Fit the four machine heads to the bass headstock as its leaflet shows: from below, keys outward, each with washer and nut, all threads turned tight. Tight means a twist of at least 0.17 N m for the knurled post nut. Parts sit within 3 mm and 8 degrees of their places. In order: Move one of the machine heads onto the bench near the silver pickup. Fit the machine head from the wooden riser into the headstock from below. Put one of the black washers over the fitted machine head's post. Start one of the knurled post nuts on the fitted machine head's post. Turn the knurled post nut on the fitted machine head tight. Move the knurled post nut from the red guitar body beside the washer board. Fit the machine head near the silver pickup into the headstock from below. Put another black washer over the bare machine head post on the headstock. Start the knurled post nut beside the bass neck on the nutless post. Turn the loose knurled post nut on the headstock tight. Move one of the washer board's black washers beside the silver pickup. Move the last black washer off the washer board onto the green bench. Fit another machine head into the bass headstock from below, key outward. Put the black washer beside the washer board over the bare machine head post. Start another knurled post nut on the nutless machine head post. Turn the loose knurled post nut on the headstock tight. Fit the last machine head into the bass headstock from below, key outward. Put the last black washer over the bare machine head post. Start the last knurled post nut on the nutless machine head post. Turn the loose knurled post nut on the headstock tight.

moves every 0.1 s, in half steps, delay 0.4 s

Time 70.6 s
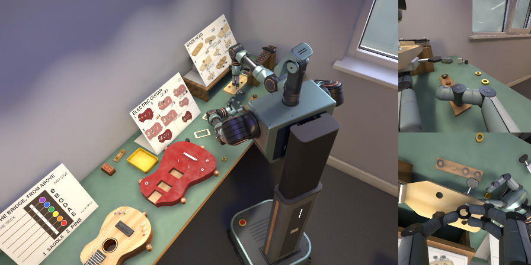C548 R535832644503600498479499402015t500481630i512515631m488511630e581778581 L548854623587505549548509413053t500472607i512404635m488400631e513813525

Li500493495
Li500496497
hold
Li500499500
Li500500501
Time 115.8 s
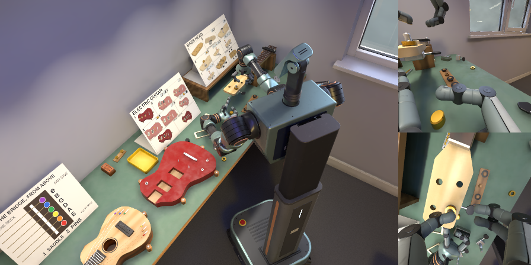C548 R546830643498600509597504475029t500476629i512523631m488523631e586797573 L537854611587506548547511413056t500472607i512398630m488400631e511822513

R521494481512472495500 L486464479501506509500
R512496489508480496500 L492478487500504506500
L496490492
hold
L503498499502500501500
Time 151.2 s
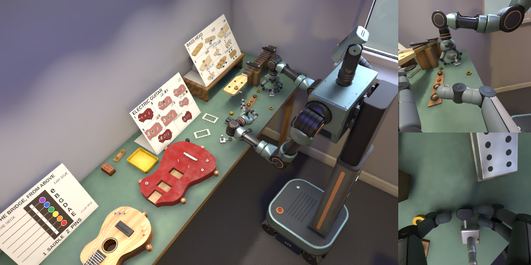C548 R597874672500600500598500481041t500470629i512528631m488528631e653827616 L562848601565518574571520432056t500472609i512398630m488400631e583838504

Rt500505500i500496500m500496500 Lt500500497i500501500
Rt500512501i500489501m500489501
Ri500489501m500489501 Li500499499
Rt500509500i500490500m500490500
Rt500495500i500501500m500495500
Rt500497498i500497499m500498499
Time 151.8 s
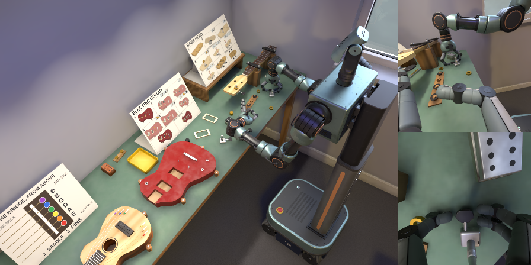C548 R597875672500600500598500481037t500473629i512526630m488527630e653827616 L562848601565518574571520432055t500472608i512400631m488400631e583838504

Rt500505495i500493496m500494496 Li500498498
Rt500513493i500489495m500491495 Lt500500501
Rt500514493i500489495m500490495
Rt500515494i500487496m500488496
R501496498t500514494 L500496500
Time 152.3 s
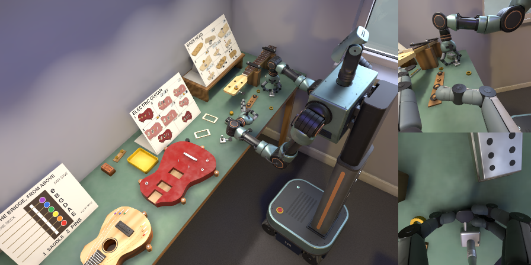C548 R597875672500600501598500481024t500477629i512519630m488517630e653827616 L562848601565518574571521432055t500472606i512400631m488400631e583838504

R501488498i500487495 L492488506503496505500i500497497
R501480498 L477478513503490511500
R500464500t500512494i500488494 L457466522503484522500
R501454498t500511495i500489495m500489495 L440462523503482530500
R499454497500498500500t500510495m500490495 L427490516492488531500
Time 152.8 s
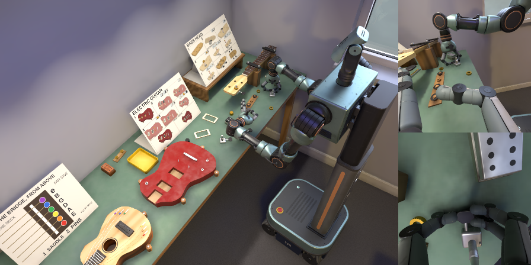C548 R597875672500600500598500481019t500480628i512517630m488516630e653827616 L562848601565518574571521432055t500472607i512401632m488400631e583838504

R497462497499496502500i500490495m500491495 L424530507478498529500
R489468494501486504500t500509495 L453564502473510512500
R480468489503476505500t500509496i500491496 L491580503477516494500
R466464483502460507500 L529576522490516484500
R456458479505444512500 L547554543504510480500
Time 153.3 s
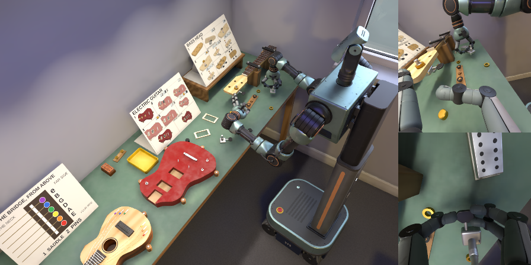C548 R597866672500600501598500482020t500480629i512517630m488516631e652826617 L547844606551533579571535440054t500472607i512401632m488400631e577836506

R451450476508430513500 L553532563516502484500
R447446474512420514500 L552514574521496488500
R449446477515416511500 L542502566520492492500
R454448479518414510500 L529496554516490495500
R460452481518414508500 L520494536511492497500
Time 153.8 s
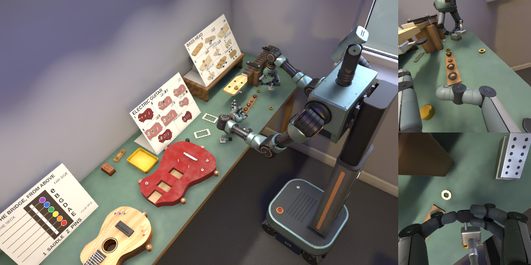C548 R588857668492600502598508517020t500479629i512516630m488516630e648825616 L549862613563535570566524429054t500472607i512401632m488400631e570831516

R463454484522414505500 L513494523507494498500
R466458487524418504500 L505496510
R468460488525416502500
R470464490526416498500
R475470492526424498500
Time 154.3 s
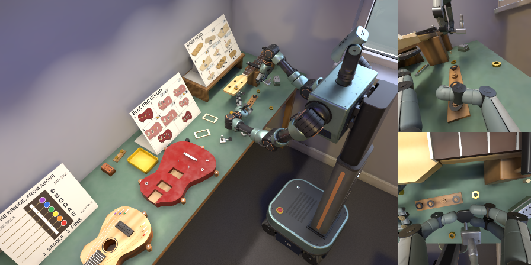C548 R575844663479598506557507582020t500479629i512516630m488516630e641823612 L558862628560520577571530437054t500472607i512401632m488400631e575828525

R485480495517450499500
hold
R501496498501496498500
hold
hold
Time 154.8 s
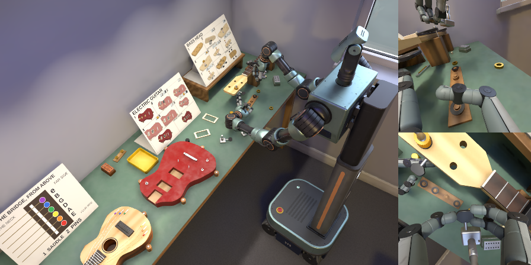C548 R567835661474596511489486598020t500479629i512516630m488516630e634820610 L558862629559520578572530438054t500472607i512401632m488400631e575828526

hold
hold
L503496497502500501500
hold
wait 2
R492488498513466498500
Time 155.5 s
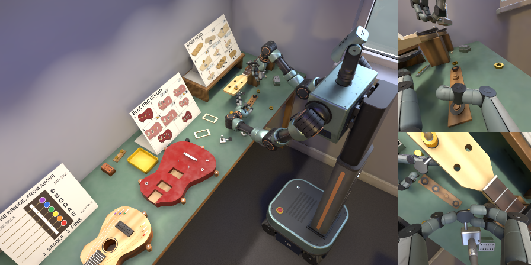C548 R567834661474596510485485598020t500479629i512516630m488516630e633819610 L558862629559520578572530438054t500472607i512401632m488400631e575828526

R483478494525434495500
R479472493528418490500
R479474493529418488500
R480478496529416488500 L501498498
R483482494527418488500
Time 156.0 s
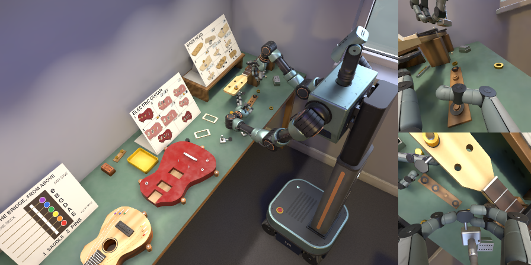C548 R566834661474596511476482595020t500479629i512516630m488516630e633819609 L558862628559519578572531438054t500472607i512401632m488400631e575829525

R483482494528418486500
R483484494528418484500
R483486493526418483500
R484488491525418483500
R486490491523418482500
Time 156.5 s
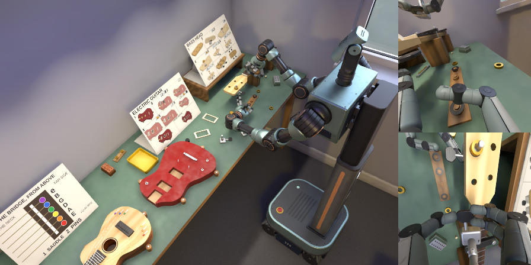C548 R560828660473595515417469547020t500479629i512516630m488516630e627816607 L558862628559519578572531438054t500472607i512401632m488400631e575828526

R487492489521418481500
R486492485519418481500
R487494483518418483500
R488496484516424484500
R489496482513432485500
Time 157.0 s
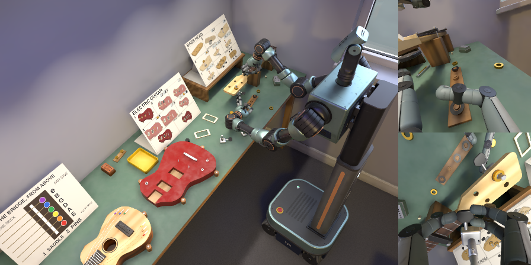C548 R556825659475595517407481470020t500479629i512516630m488516630e623812606 L558862628559519578572531438054t500472607i512401632m488400631e575828526

R491496482508442488500
R494498486505454491500
R495498488504468493500
R499498491501480496500
R499496496501490498500
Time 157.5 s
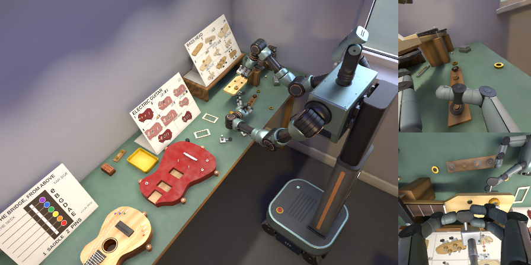C548 R552825655479596515448502415020t500479629i512516630m488516630e619809604 L558862628559519578572531438054t500472607i512401632m488400631e575828526

hold
Rt500509497m500491494
R503498499
hold
hold
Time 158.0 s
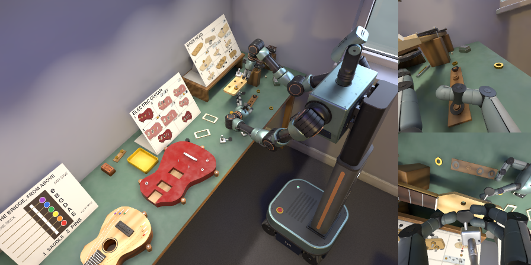C548 R551825653481597512473507404020t500479629i512516630m488516630e618807604 L558862628559519578572531438054t500472607i512401632m488400631e575828526

hold
R512510495499500504500
R525526493496502505500 L502496501
R543548491493502508500
R555560486491502510500
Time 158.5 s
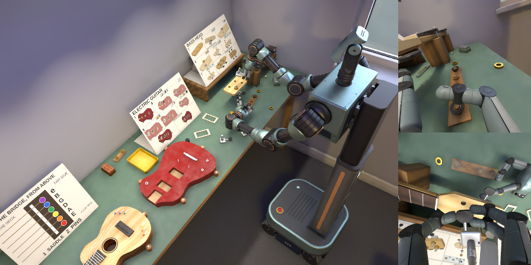C548 R550825653481597512473507404020t500478630i512516630m488515629e618807604 L558862628559519578572531438054t500472607i512401632m488400631e575828526

R558566483491502503500
R552566483492502493500t500510495m500493496
R535570488493500477500
R516568495494500467500
R500560500496500473500
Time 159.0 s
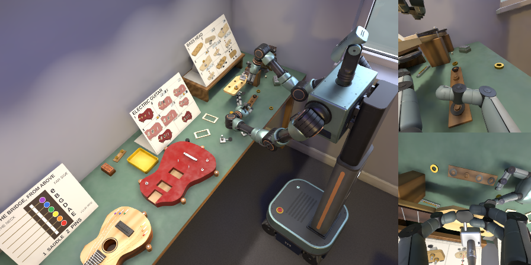C548 R558834651475597508472501404020t500478630i512516630m488515629e626817601 L558862629559519578572531438054t500472607i512401632m488400631e575828526

R495550503498500487500
R494534504
R494522506
R489512509
R484506512
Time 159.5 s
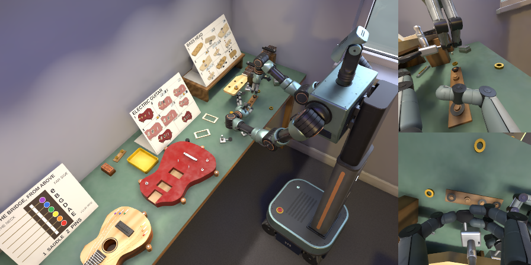C548 R566852649493600502471500404020t500478630i512516630m488515629e629820600 L558862629559519578572531438054t500472607i512401632m488400631e575828526

R475502517
R475498519
R481494515
R489494509
R494490504 L503498497
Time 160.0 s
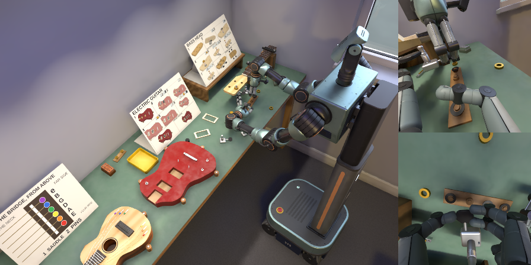C548 R563859651495600502471500404020t500478630i512516630m488515629e627818602 L558862629559519578572531438054t500472607i512401632m488400631e575828526

R499482502
R501478498
R501476498
R503478499
R503480497500502500500
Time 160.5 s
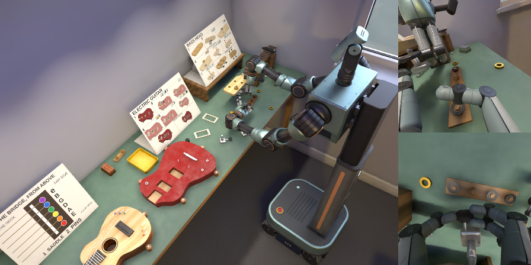C548 R558858655495600502471500404020t500478630i512516630m488515629e624813607 L558862629559519578572531438054t500472607i512401632m488400631e575828526

R501486496500506500500
R499492496500508500500
R501496496t500511495m500493497
hold
hold
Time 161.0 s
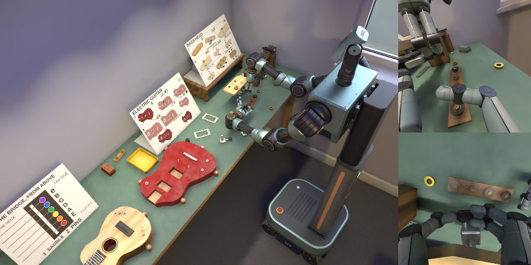C548 R558853655495600502470501404020t500478630i512516630m488515629e623812607 L558862629559519578572531438055t500472607i512401632m488400631e575828526

hold
R501496496500504500500
R502494494500508500500
R500494494500510500500
R500496494500510500500
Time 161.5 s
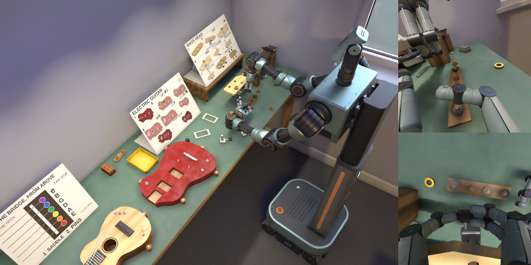C548 R558853654495600502467501406020t500479630i512516630m488515630e623812607 L558862629559519578572531438055t500472607i512401632m488400631e575828526

R502494494502510501500
R502494494502510501500
R502494494500510500500
R502496494500510500500
R499496496500510500500
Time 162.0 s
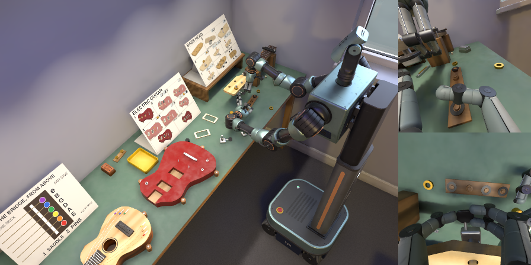C548 R557852653496600502460501408020t500479630i512516630m488515630e623812606 L558862629559519578572531438055t500472607i512401632m488400631e575828526

R500496494500510500500
R500494494499508502500
R502494494499508502500
R501496496500510500500
R499496496500510500500
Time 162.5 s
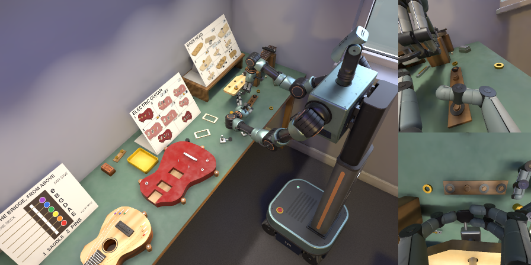C548 R557851652496600503452501412020t500479630i512516630m488515630e622812605 L558862629559519578572531438055t500472607i512401632m488400631e575828526

R500494494500510500500
R500494494500510500500
R500494494500510500500
R501494496500508500500
R501492496500508500500
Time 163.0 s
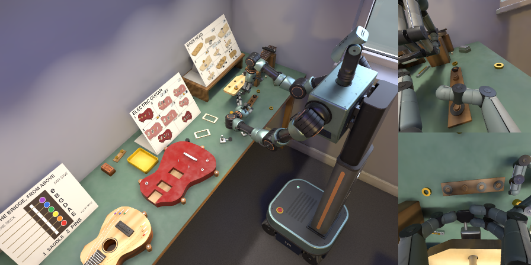C548 R557851651496600503444500417020t500479630i512516630m488516630e622812604 L558862629559519578572531438055t500472607i512401632m488400631e575828526

R501490496
R501488496502504501500
R501488498
R501492498500500500500
R503496499
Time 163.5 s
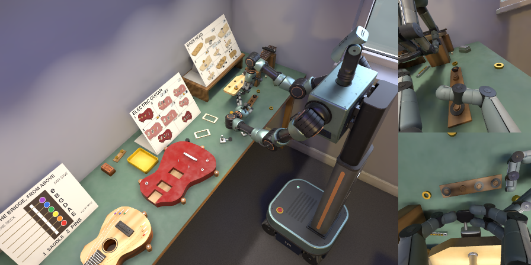C548 R557850650497600503438501422020t500479630i512516630m488516630e622812604 L558862629559519578572531438055t500472607i512400632m488400631e575828526

hold
hold
hold
Rt500510494i500493497 L506496513
L512498527
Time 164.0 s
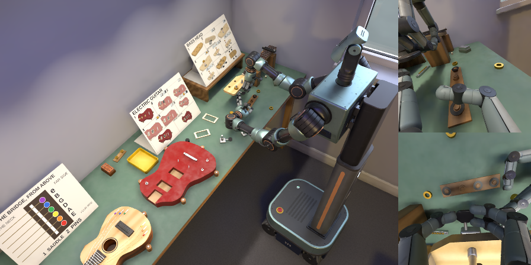C548 R557848650497600504437501422020t500479630i512516630m488516630e621811603 L558862629559519578572531438055t500472607i512400632m488400631e575828526

L517496537
L517498537
L517496537
L516498535
L513498525
L509496518
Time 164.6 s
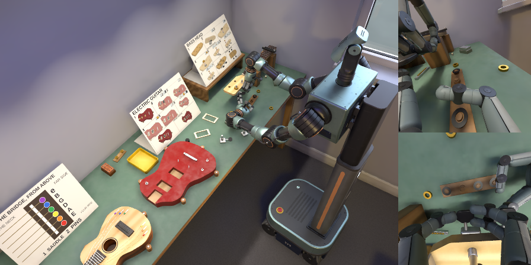C548 R557848650497600504437501422020t500479629i512516630m488516630e621811603 L560862634559519578572530438055t500472607i512400632m488400631e575826530

L506492508
L503488503
Rt500510495i500491497m500491496 L503486499
L501486496
Li500494494
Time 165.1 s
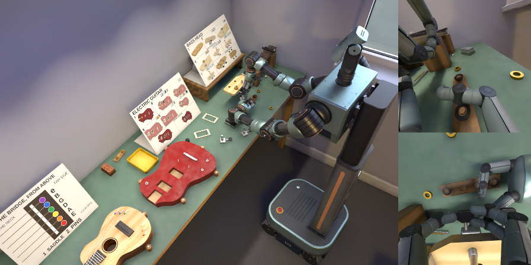C548 R557848650497600504437501422020t500479629i512516630m488516630e621812603 L564862642559519578572531438055t500472607i512400632m488400631e573820536

L503492499500500500500
L503494499
Li500494494
Rt500507496i500494497m500494497
Rt500503499i500498499m500498499
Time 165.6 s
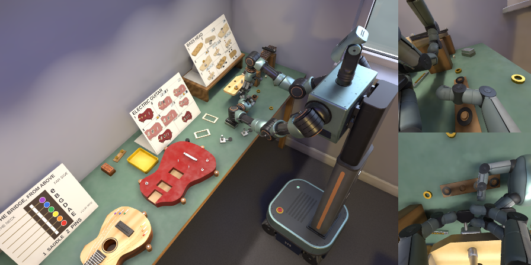C548 R557848650497600504437501422020t500479629i512516630m488516630e621812603 L564860643559519578572530438055t500472607i512400632m488400631e574821536

Rt500499500i500501500m500501500
Rt500498500i500502500m500502500
Rt500497500i500503500m500503500
Rt500496500i500504500m500504500
Rt500491501i500511500m500512500
Rt500494501i500509500m500510500
Rt500497500i500506500m500506500
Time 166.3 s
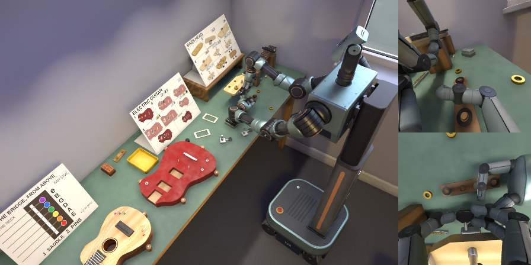C548 R557848650497600504437501422024t500477629i512518631m488517631e621812603 L564860643559519578573529438055t500472607i512400632m488400631e574821536

hold
Ri500503500 Li500494494
Rt500501500
R501496498
R501488496i500503501
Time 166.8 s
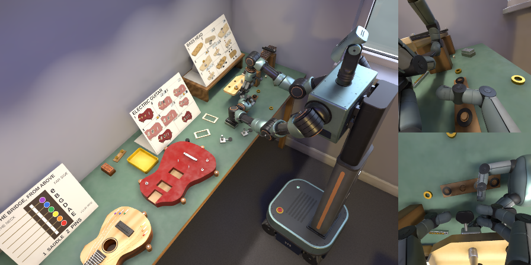C548 R557848650497600504437501422041t500470630i512527630m488528631e621812603 L564860643559519578573529438055t500472607i512400631m488400631e574821536

R501478496i500503501
R501468496504500501500
R503462497506500502500i500499500
R505464497506500502500
R504470499508500502500
R504478506510498503500
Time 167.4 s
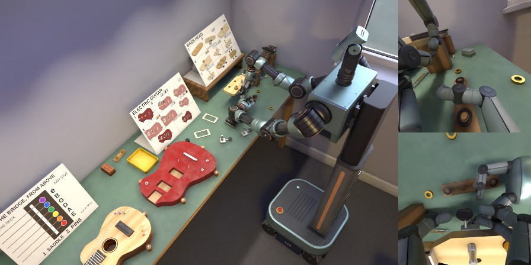C548 R557845650496600504437501422042t500470630i512530631m488528631e621811603 L564860643559519578572529438055t500472607i512400631m488400631e574821536

R509482518511496504500
R520486536518492502500
R532492550525488500500
R555514545523480493500
R576538531517472487500
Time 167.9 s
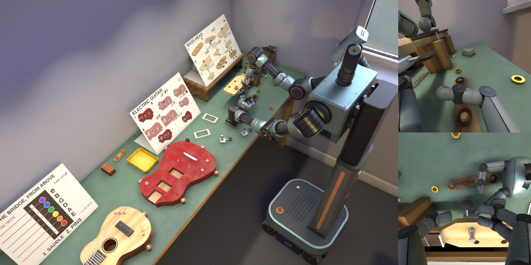C548 R557838651494599511438505422041t500470630i512529631m488528631e620811601 L564860643560519578572529438055t500472607i512400631m488400631e574821536

R580566501502462482500
R563580474488456479500
R540584462476444477500
R514574463471436480500 Li500494494
R490554478473434487500
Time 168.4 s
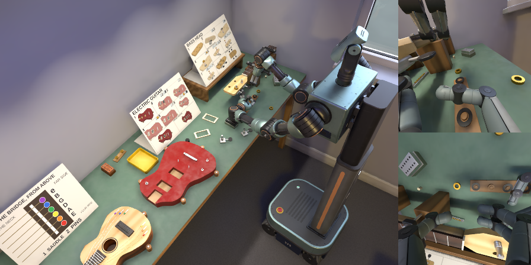C548 R570843662495596526454521414041t500470630i512529631m488528631e627819601 L564860643560519578572529438055t500472607i512400631m488400631e574821536

R472528495480438496500
R465508510487446502500
R467498512492458504500
R473492512496470505500
R483492507499480504500
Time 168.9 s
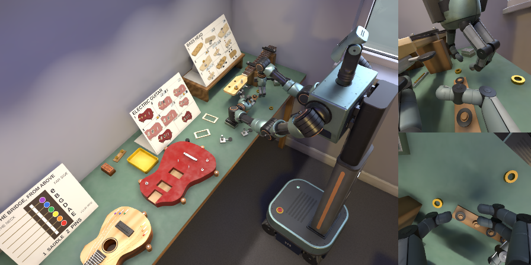C548 R575861654503600505509504400041t500470630i512529631m488528631e634824601 L564860643560519578573529438055t500472607i512400631m488400631e574821536

R492494504
hold
hold
hold
hold
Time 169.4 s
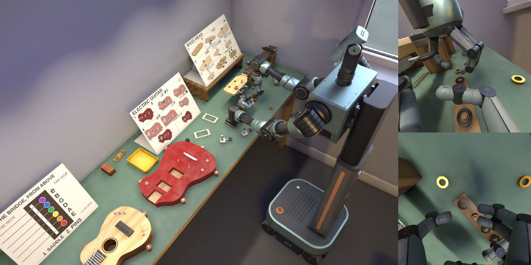C548 R568862657500600499539499408041t500470630i512529631m488528631e630817608 L564860643559519578572529438055t500472607i512400631m488400631e574821536

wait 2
R501514498
R503532499
R503540499
R503534499
R503526499
R503516499
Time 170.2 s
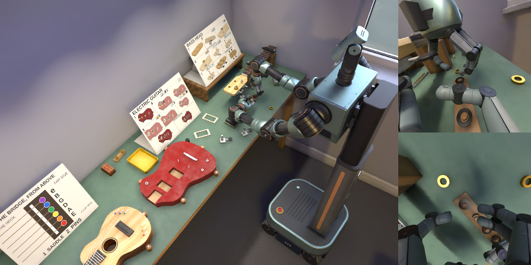C548 R568864658500600500539500408041t500470630i512529631m488528631e630817608 L564860643560519578573529438055t500472607i512400631m488400631e574821536

R501508498
hold
hold
hold
Rt500505500i500495500m500495500
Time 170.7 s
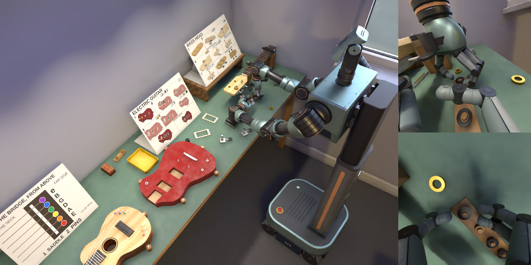C548 R568872658500600500538500408041t500470630i512529631m488528631e631818608 L564860643559519578573529438055t500472607i512400631m488400631e574821536

hold
Ri500495500m500495500
Rt500503500i500495500m500495500
Ri500495500m500495500
Rt500502500i500495500m500495500
Rt500503500i500495500m500495500
Rt500504500i500495500m500495500
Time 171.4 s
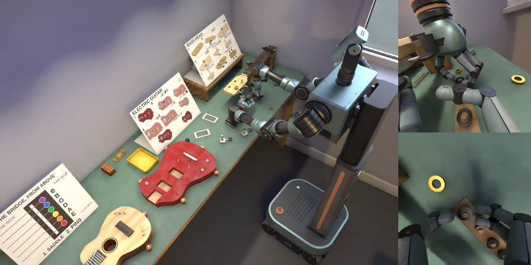C548 R568872658500600500538500408032t500475630i512524631m488524631e631818608 L564860643559519578573529438055t500472607i512400631m488400631e574821536

Rt500504500i500495500m500495500
Rt500504500i500495500m500495500
Rt500499500i500499500m500495500
Rt500501499i500499499m500499500
Rt500503498i500498499m500499499
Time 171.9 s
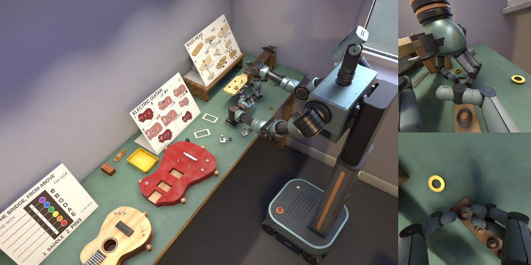C548 R568872658500600500538500408021t500479630i512517631m488516631e631818608 L564860643559519578573529438055t500472607i512400631m488400631e574821536

Ri500498499
R503494499i500497499m500498499
R503486497
R503472499
R501460496
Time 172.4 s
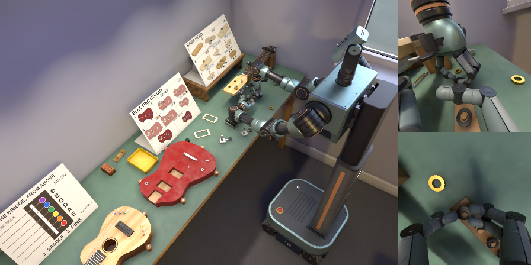C548 R568872658500600500538500408016t500481629i512514631m488513631e631818608 L564860643560519578572529437055t500472607i512399631m488400631e574821536

R501454498503500499500t500503499
R503454497503502499500
R508458496503510497500
R516462497508522494500
R515452501516534490500
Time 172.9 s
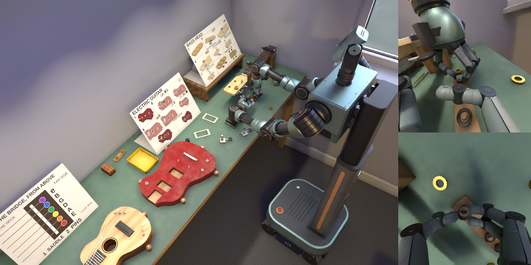C548 R568867658500600500538500408015t500481629i512514631m488513631e630818608 L564860643559519578573529438055t500472607i512399631m488400631e574821536

R510430508524542491500
R492410518527534494500i500497499m500497499 Li500494494
R470402526528518499500
R450404532523500499500m500497498
R433410531516482501500
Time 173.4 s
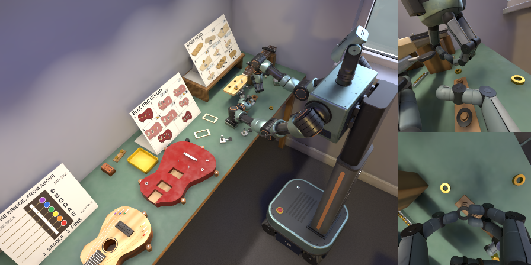C548 R571856658504600506524505403015t500481630i512514631m488513631e629818606 L564860643559519578573529438055t500472607i512399631m488400631e574821536

R424424520510468501500
R419442503499460502500
R428470483487458502500
R441498462475462500500
R462520450468472500500
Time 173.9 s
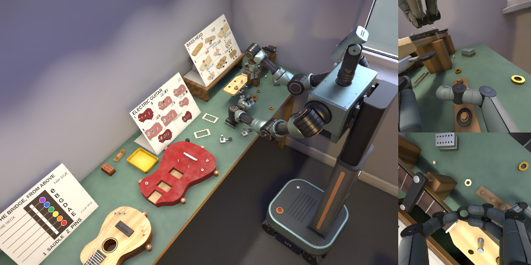C548 R561832666507596527514525404015t500481630i512514631m488512631e618805607 L564860643560519578572529437055t500472607i512399631m488400631e574821536

R480524451471482499500
R494522460477490499500
R501516471483496501500
R504510482
R505504491496500501500
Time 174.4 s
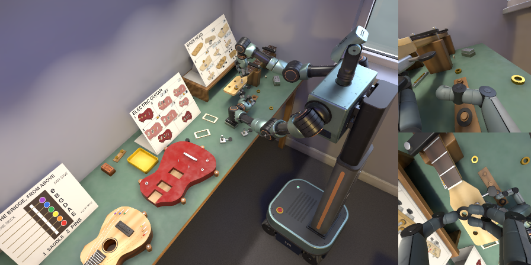C548 R543827660500599513545512412015t500481630i512514631m488512631e610787612 L564860643560519578572529438055t500472607i512399631m488400631e574821536

R504498495
hold
hold
hold
hold
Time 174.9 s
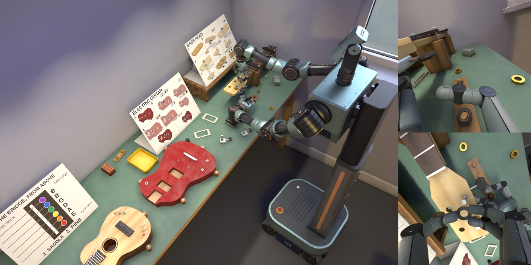C548 R542832654500600500549500413015t500481630i512514631m488512631e610786613 L564860643560519578572529438055t500472607i512399631m488400631e574821536

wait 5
R513502500503500499500
R522506505504500499500
R523506507504500499500
R517504506
R510506501
R505510497 Li500494494
